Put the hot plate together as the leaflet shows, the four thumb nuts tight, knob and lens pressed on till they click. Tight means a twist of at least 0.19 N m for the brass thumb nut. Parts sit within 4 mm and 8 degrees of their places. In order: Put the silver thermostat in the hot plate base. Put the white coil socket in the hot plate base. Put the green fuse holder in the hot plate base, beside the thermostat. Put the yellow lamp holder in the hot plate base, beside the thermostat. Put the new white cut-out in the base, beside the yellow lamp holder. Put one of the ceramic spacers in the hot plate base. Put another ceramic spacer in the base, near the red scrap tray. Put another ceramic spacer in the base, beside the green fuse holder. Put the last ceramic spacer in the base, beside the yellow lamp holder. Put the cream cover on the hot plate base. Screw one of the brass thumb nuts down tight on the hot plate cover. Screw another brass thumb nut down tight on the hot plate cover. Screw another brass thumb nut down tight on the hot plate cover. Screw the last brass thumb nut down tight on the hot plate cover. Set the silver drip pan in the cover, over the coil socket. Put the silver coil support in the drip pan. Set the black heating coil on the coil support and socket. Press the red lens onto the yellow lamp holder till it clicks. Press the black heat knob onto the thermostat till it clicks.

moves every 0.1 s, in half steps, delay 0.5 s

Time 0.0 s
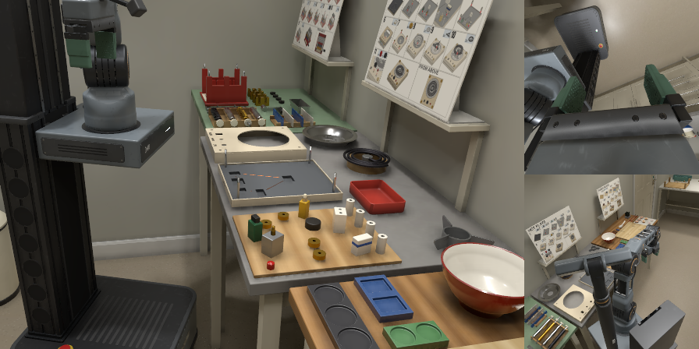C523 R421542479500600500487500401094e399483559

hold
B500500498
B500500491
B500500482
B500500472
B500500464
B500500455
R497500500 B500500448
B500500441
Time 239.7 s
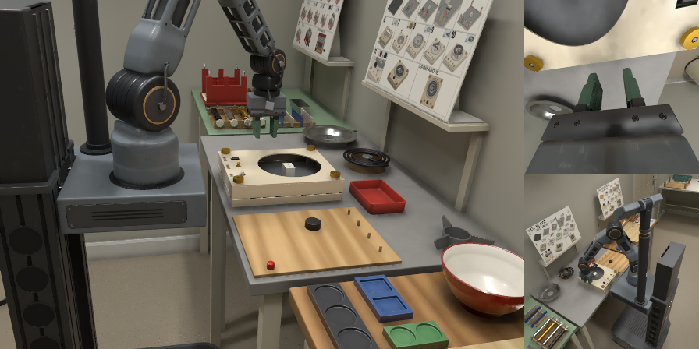C523 R506600556500600499404500471035e465490511

R573500590500466500500
R574502588500468500500
R567508582502472499500
R559514574502478499500
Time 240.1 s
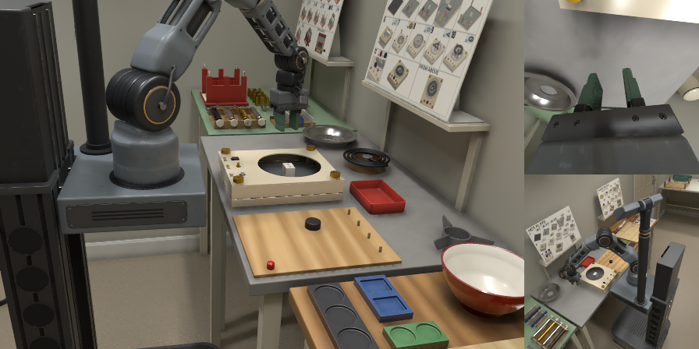C523 R522600575500600500414500449035e475501523

R542526553502486499500
R525540529
R511538512
R503528505
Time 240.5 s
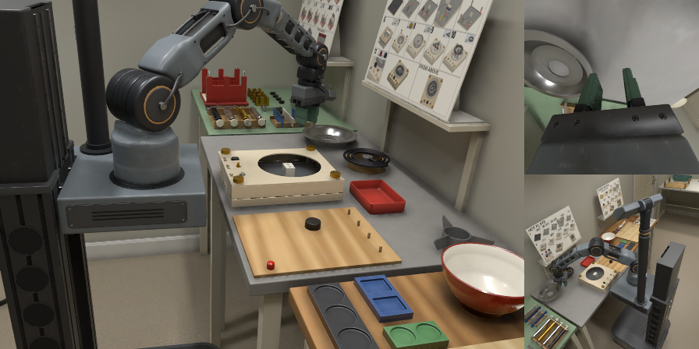C523 R537600594500600499428499430035e485517534

R501514502
hold
hold
R500500500
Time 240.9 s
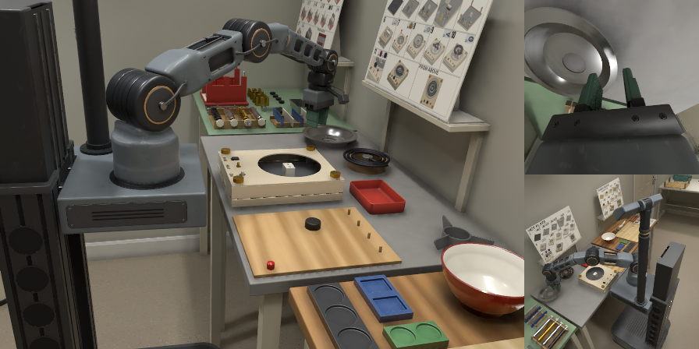C523 R545606603500600499434499425035e491537541

hold
hold
R498516494
R498532490
R500538490
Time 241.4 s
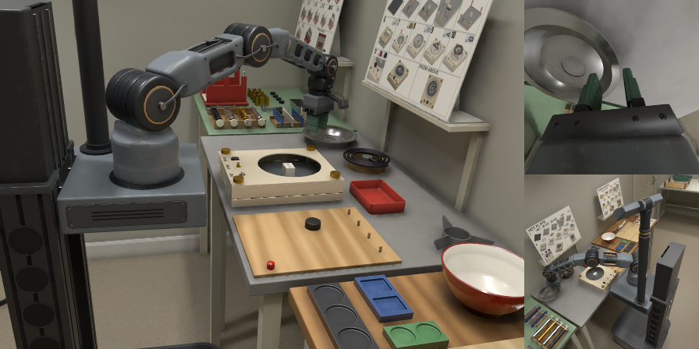C523 R545609604500600500434500425035e491540542

R501532494
R499518498
R500506500
hold
R500500500500500500465
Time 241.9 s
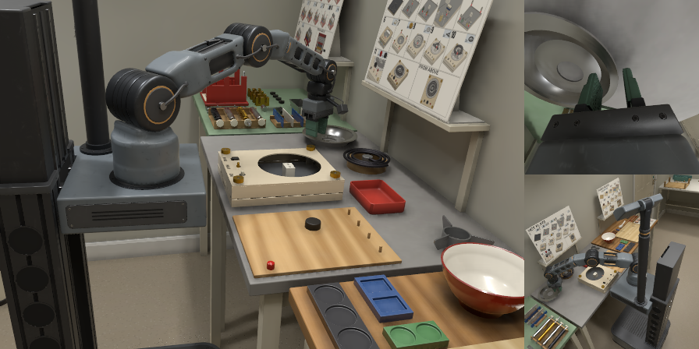C523 R545613602500600500434500425035e491540542

hold
hold
hold
hold
hold
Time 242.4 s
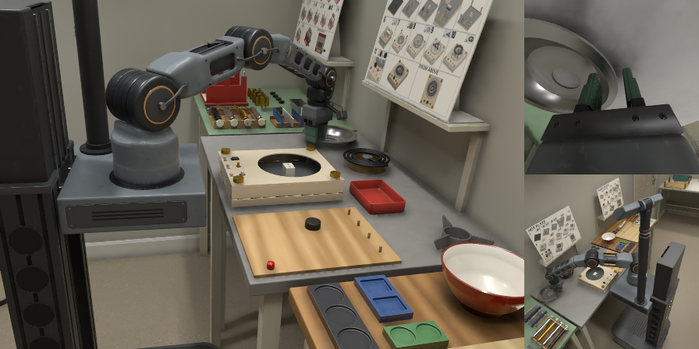C523 R545617602500600500434500425035e492541542

hold
hold
hold
hold
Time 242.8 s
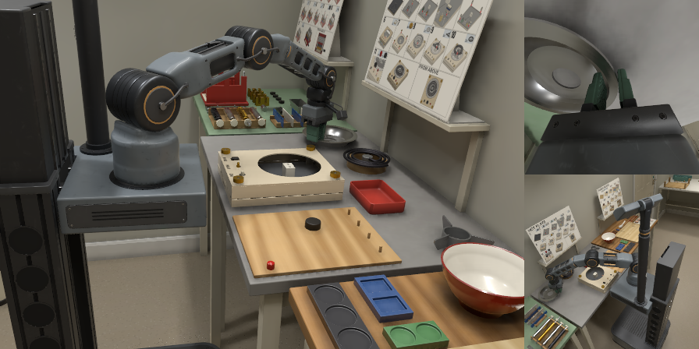C523 R545617602500600500434500425018e492541542

R500494500
R500484500
R500464500
R499446496
R493426480
R484416460
R473428433502500499500
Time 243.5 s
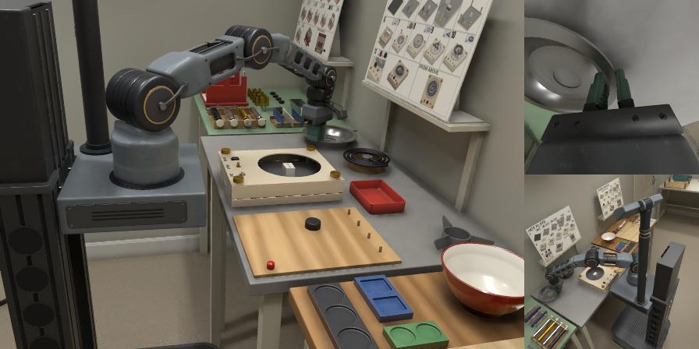C523 R545616602500600500434500425017e492541542

R465452412
R460476401502500499500
R459488399
R459494397
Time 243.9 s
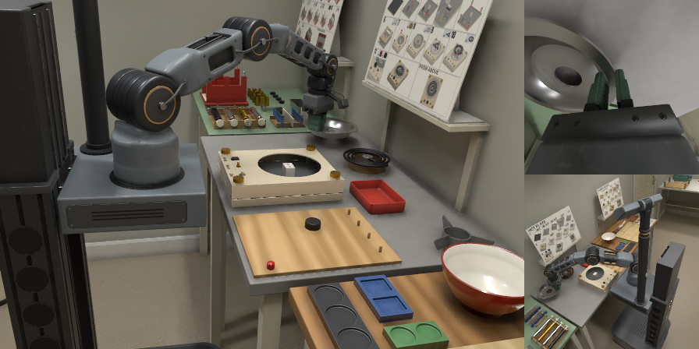C523 R544606600500600500434500425015e490534540

R459498397502500499500
R459498397
R458498398
R459498399502500499500
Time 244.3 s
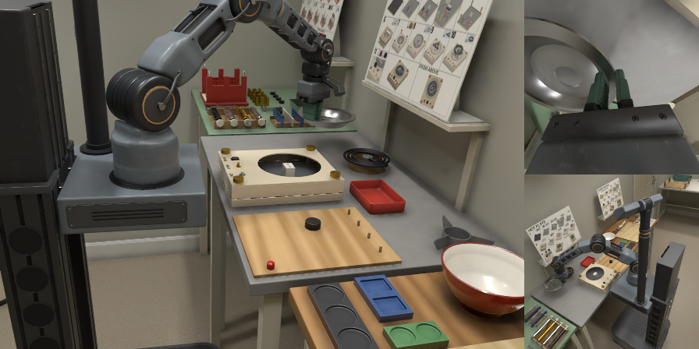C523 R537595584501600501434502425015e484511529

R459500399
R459498397
R459498397500500497500
R460498398
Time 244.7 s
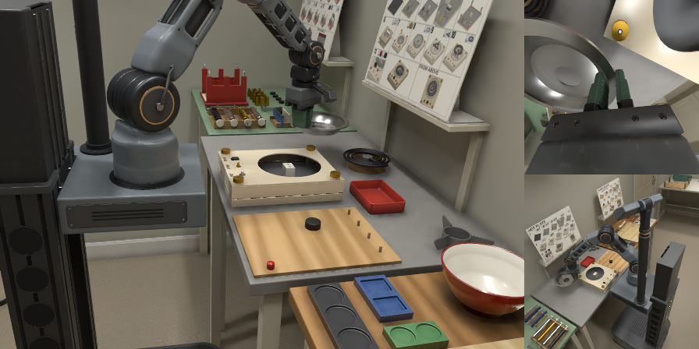C523 R529595562502600502434503425015e476498516

R459498399
R461498403500500500500
R464502410
R475514432
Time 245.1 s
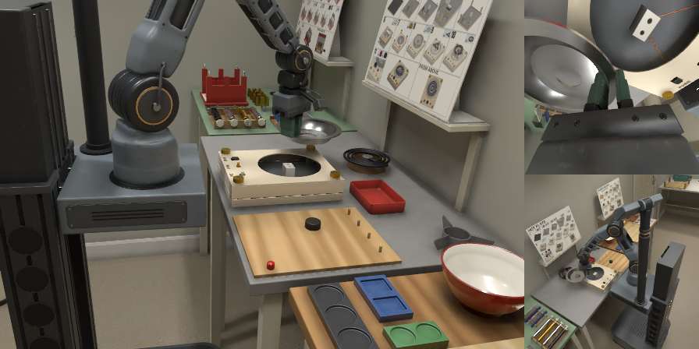C523 R520595541502600503435504425015e467489503

R484524460
R496526483500500500500
R499520496
R499510498
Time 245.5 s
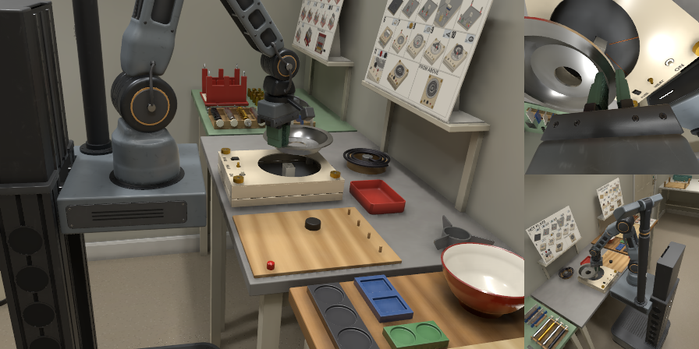C523 R511595520504600504435506425015e457484493

hold
hold
hold
R501500502
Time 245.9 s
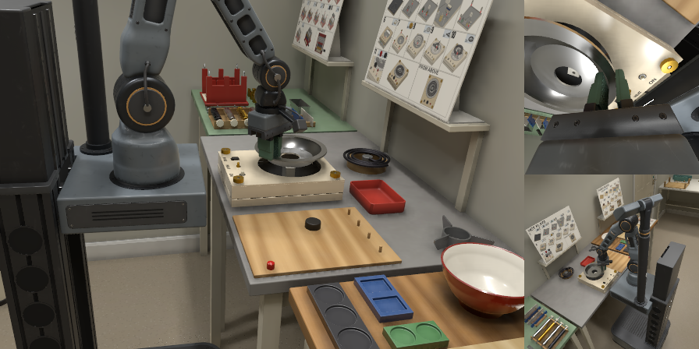C523 R507599510504600504435506425015e455484490

hold
hold
hold
R498508501497502500500
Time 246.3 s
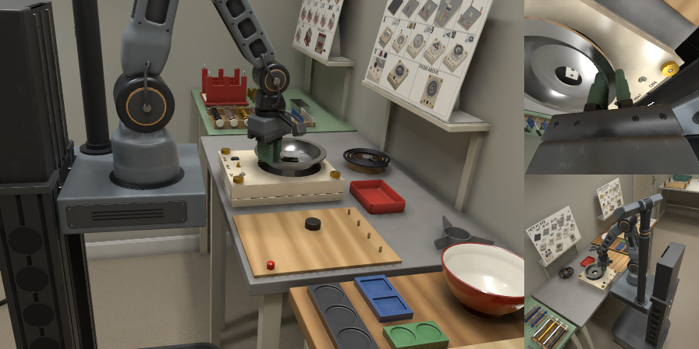C523 R507600510503600504435506425015e457484491

R500518503496502501500
R500526503496500501500
R501526502
R500526500
R500522500
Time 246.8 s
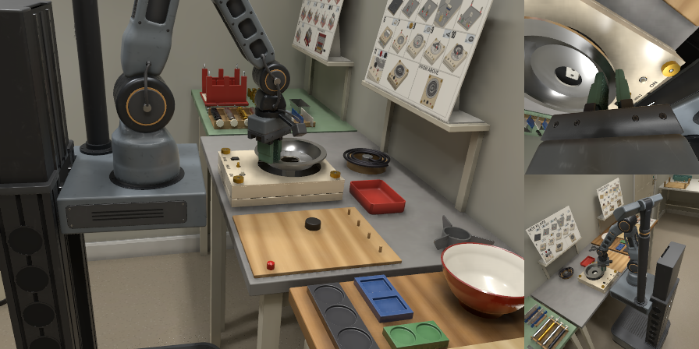C523 R507601510504600504434506425015e457484491

R499514498
hold
hold
hold
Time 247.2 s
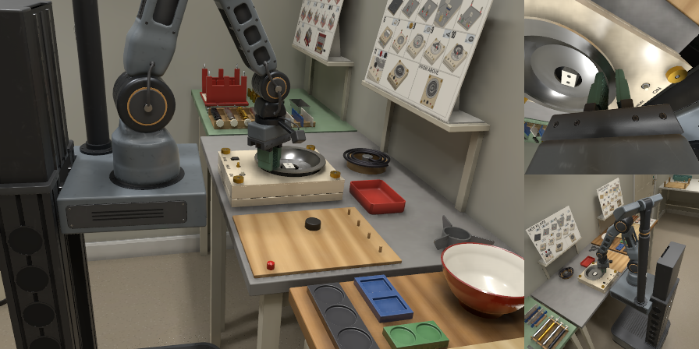C523 R507606511503600501434503425015e462486493

R501500502500500500514
R500500500500500500511
hold
hold
hold
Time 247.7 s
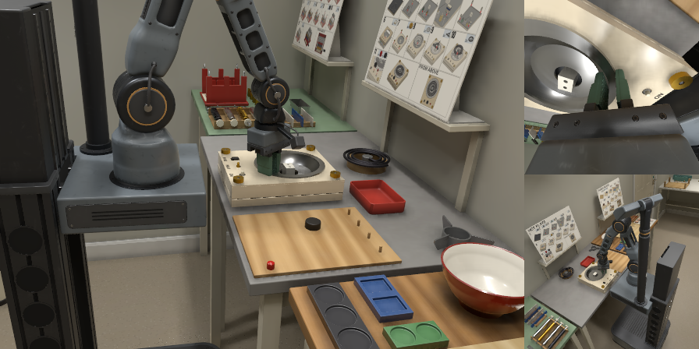C523 R507608511503600502434503425015e465487494

hold
hold
hold
R501492502
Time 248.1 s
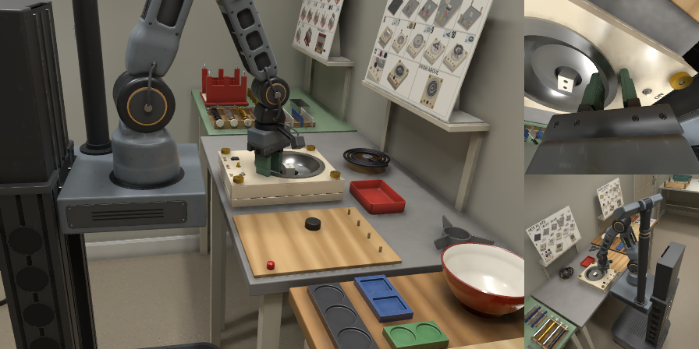C523 R507609511503600501434503425026e465487494

R503482500500500500540
R513468494500500500540
R529462485500500500540
R560470470499496498539
R586486459495494496500
R600496452495492496500
R604500449495492496500
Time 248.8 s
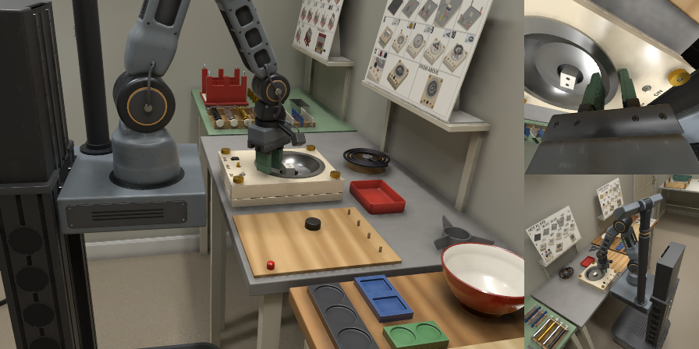C523 R507606511503600501434503425027e463486494

R604502449495492496500
R604502449494492495500
R604502449494492495500
R604502449495492493500
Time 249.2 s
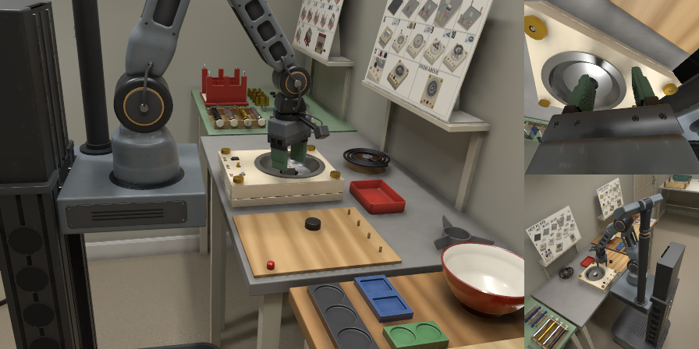C523 R521601504505600500436503423063e464486491

R605502451495490493500
R605502451495490493500
R602502450494492495500
R602502450494492495500
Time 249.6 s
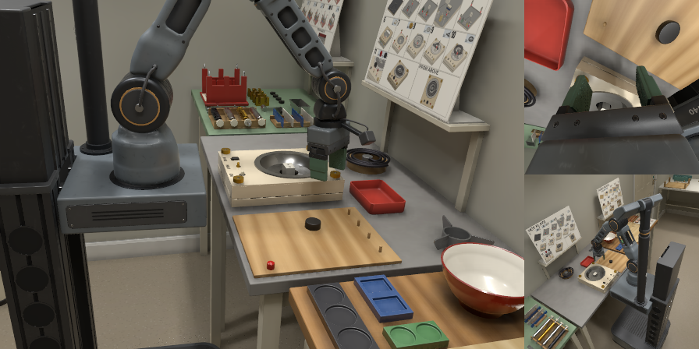C523 R543601493507600497441502419070e478492489

R603502452495492493500
R605502451495492493500
R604502449495492493500
R602504450497492495500
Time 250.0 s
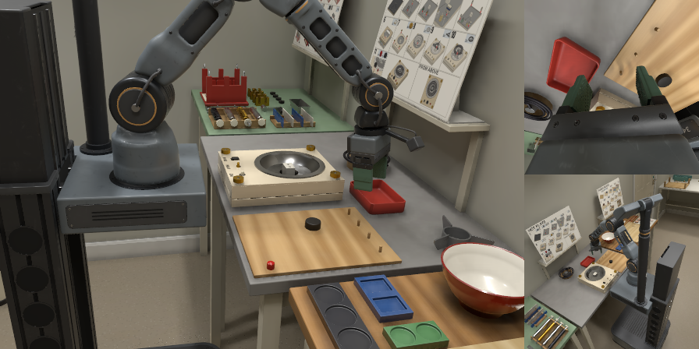C523 R564601483511599495446501416070e490500486

R594520456497494495500
R581536463498496497500
R551548479
R523550491
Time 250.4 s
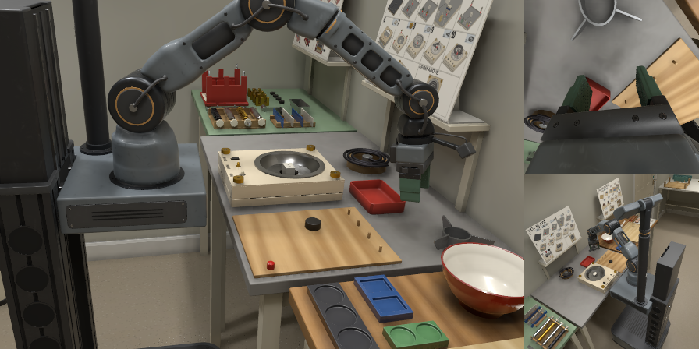C523 R586600472515599492451500413070e502512482

R506540498
R503526500
R500512500
hold
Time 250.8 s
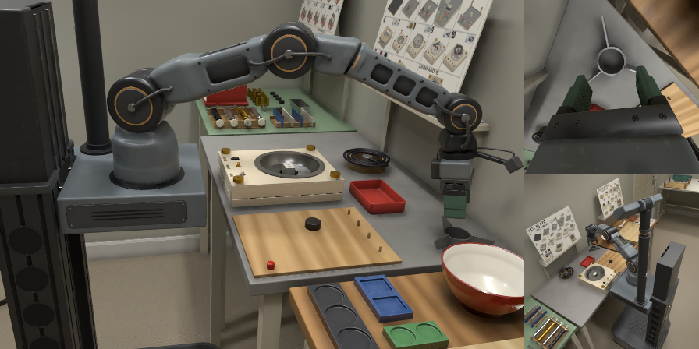C523 R604605463517598491455499411070e514532477

hold
hold
hold
R506518498499498498500
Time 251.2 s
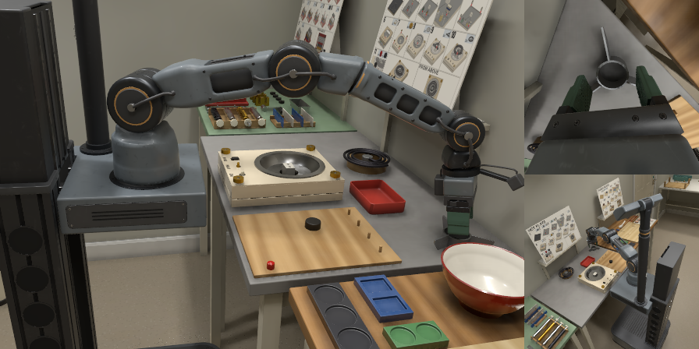C523 R606612463517598491455499411070e517540476

R511534495
R509542496
R503534498
R500520500
hold
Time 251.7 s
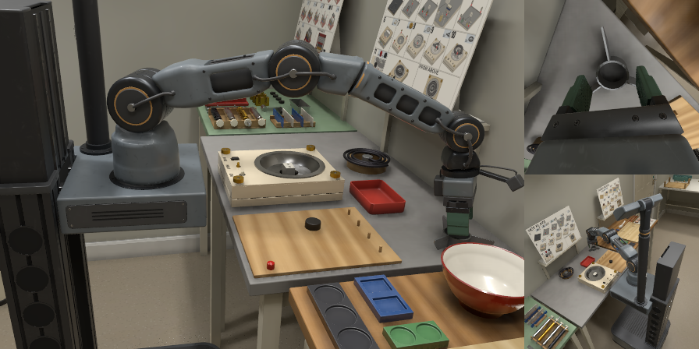C523 R606612463518598491455500411070e517540477

hold
R500500500502500499460
R500500500502500499460
R500500500500500500460
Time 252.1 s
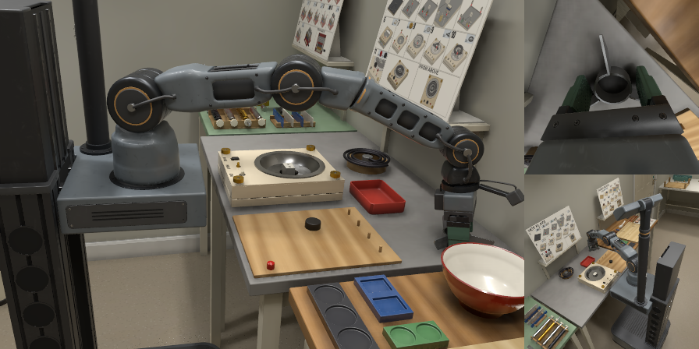C523 R607620462518598490456499410070e518547476

hold
R500500500500500500460
R500500500500500500490
R500500500500500500490
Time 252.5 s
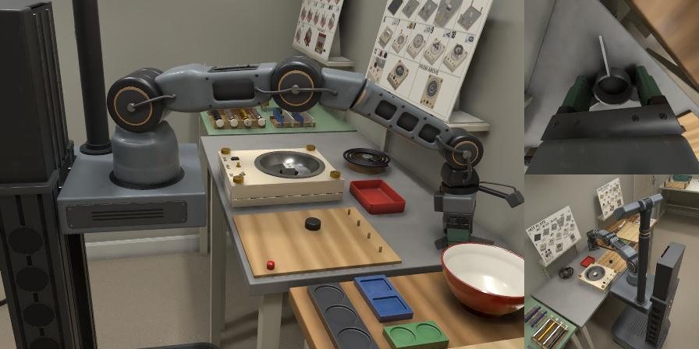C523 R607621462518598491456500410070e518547476

R500500500500500500490
hold
hold
hold
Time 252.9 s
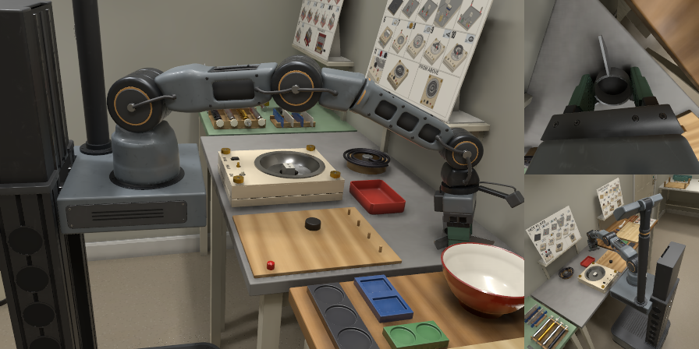C523 R607620462518598491456500410055e518547476

hold
R500492500
R500480500
R498462501
R493446505
R477428519500496500500
R456422535500490500500
R433438551500484500500
R419462562500480503500
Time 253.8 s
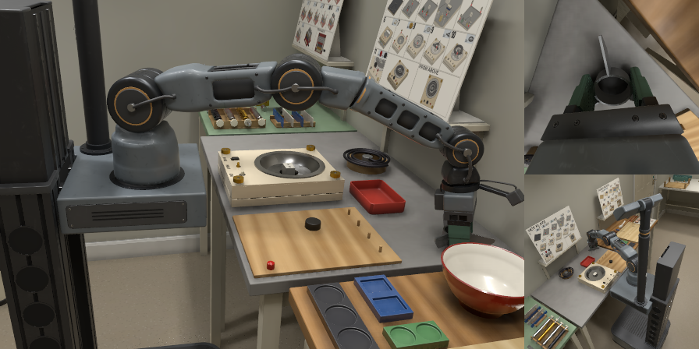C523 R607619462518598491456500410055e518546476

R411482568500478503500
R409492569500476500500
R409498569500476500500
R411500568501478502500
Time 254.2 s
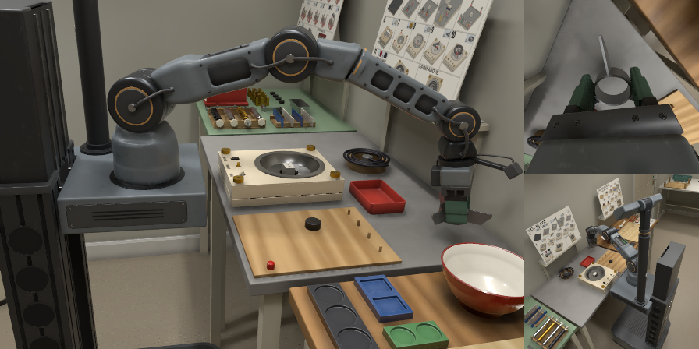C523 R602605466519598491459500409055e513530478

R412500569501478502500
R409500569501476502500
R409500569501476502500
R410500570501478502500
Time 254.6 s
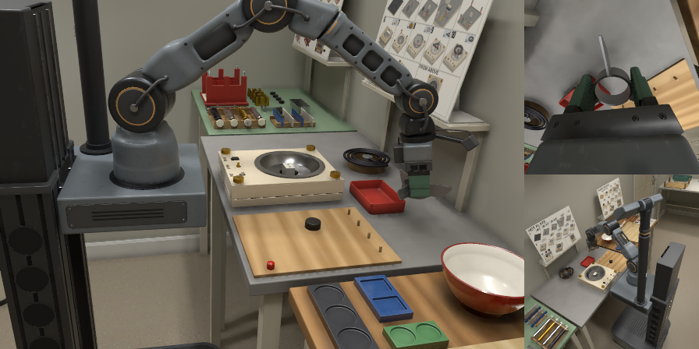C523 R584600479521598494473500404055e501510484

R410500570500478500500
R409500569498476501500
R409500569500476503500
R410500570501478502500
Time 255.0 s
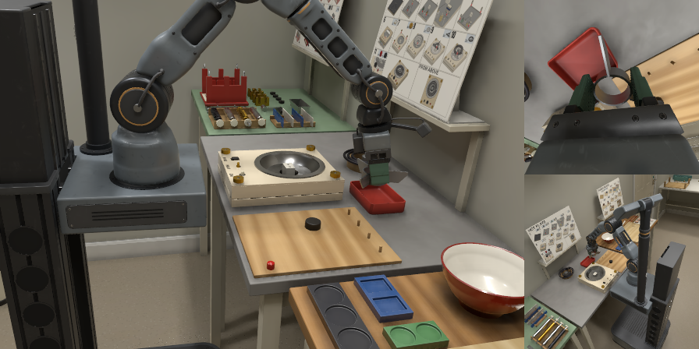C523 R566600494521598498490500400055e490499489

R413500568501480502500
R419502562501482502500
R438506548501488502500
R460512533501494502500
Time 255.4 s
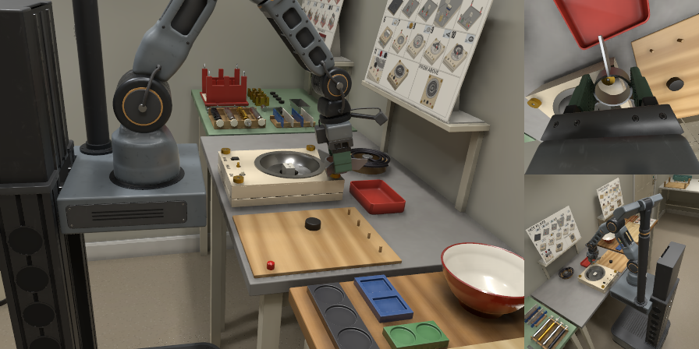C523 R546600508521598501507499400055e478492494

R481516518
R495516506
R500510500
R500504500
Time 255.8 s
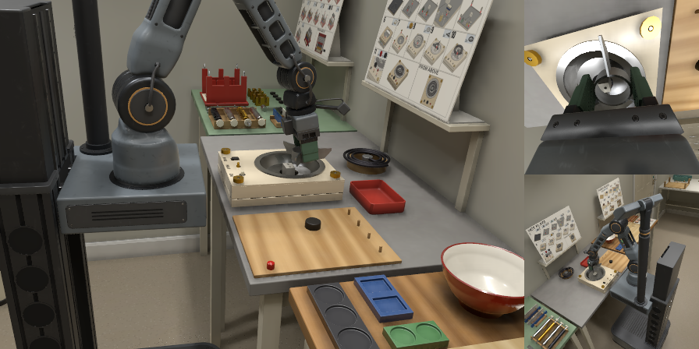C523 R528601522520598504521499402055e468488497

hold
hold
hold
R502510499
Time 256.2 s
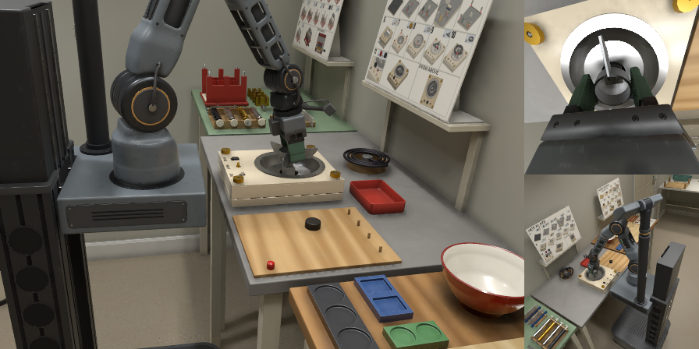C523 R523603526520598505524500403055e468488499

R502520499500498497500
R503526500
R500526500
R500526500
R497524500
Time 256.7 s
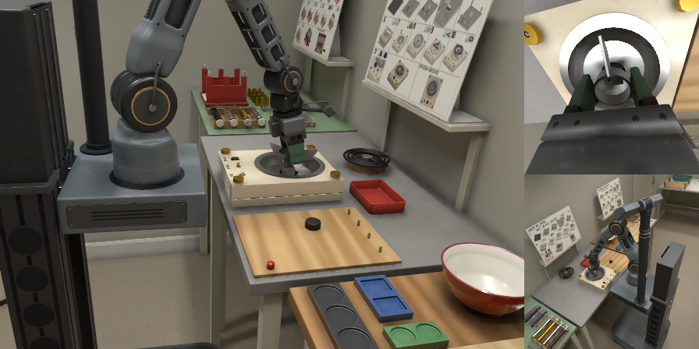C523 R523604526520598505524500403055e468489500

R500514500
hold
hold
R500502500500500500514
